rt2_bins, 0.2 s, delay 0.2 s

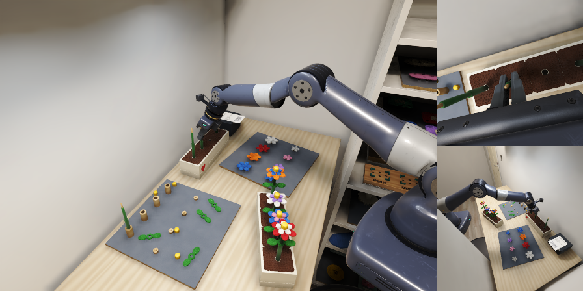R 819 76 134, 42 16 -89, 36 -93 0, 7. Base. Camera 86 654 733, 60 -56 -57, -68 -73 -1

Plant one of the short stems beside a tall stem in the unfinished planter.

0 128 128 128 128 128 128 198 128 128 128
